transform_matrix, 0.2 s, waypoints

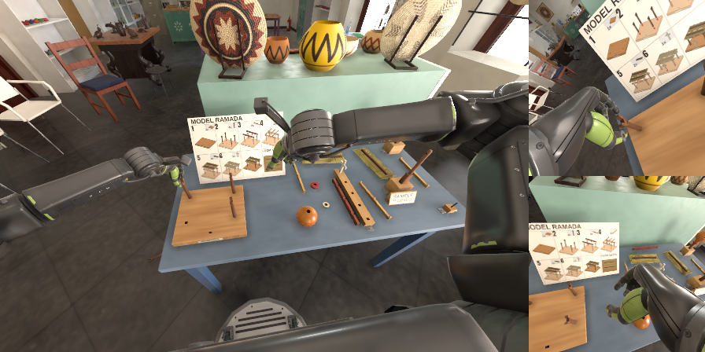R 464 -86 1071, 16 42 -89, 84 -53 -10, 18, tips 15 23 124, 15 71 126, 6 43 74, -10 40 66, -21 40 59. L 589 247 905, 1 0 -100, -100 -1 -1, 21, tips 14 -22 124, 16 -72 126, 6 -44 65, -10 -42 58, -21 -39 54. Base. Head -8 48. Camera 102 -10 1419, 66 -9 -74, -14 -99 0
right matrix: 0.519 0.840 0.159 0.464 0.734 -0.533 0.420 -0.086 0.438 -0.101 -0.893 1.071; gripper: 0.018; thumb: 0.015 0.023 0.124; index: 0.015 0.071 0.126; middle: 0.006 0.043 0.074; ring: -0.010 0.040 0.066; little: -0.021 0.040 0.059
left matrix: 0.012 -1.000 0.010 0.589 -1.000 -0.012 -0.003 0.247 0.004 -0.010 -1.000 0.905; gripper: 0.021; thumb: 0.014 -0.022 0.124; index: 0.016 -0.072 0.126; middle: 0.006 -0.044 0.065; ring: -0.010 -0.042 0.058; little: -0.021 -0.039 0.054
base: 0.000 0.000 0.000
head: -0.140 0.832

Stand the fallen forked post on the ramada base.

right matrix: 0.518 0.840 0.159 0.464 0.734 -0.533 0.421 -0.086 0.439 -0.101 -0.893 1.071; thumb: 0.015 0.024 0.124; index: 0.015 0.071 0.125; middle: 0.006 0.044 0.074
left matrix: 0.012 -1.000 0.011 0.589 -1.000 -0.012 -0.003 0.246 0.003 -0.011 -1.000 0.926; gripper: 0.025; thumb: 0.015 -0.019 0.124; index: 0.016 -0.075 0.125; middle: 0.006 -0.044 0.071; ring: -0.010 -0.041 0.063; little: -0.021 -0.039 0.058
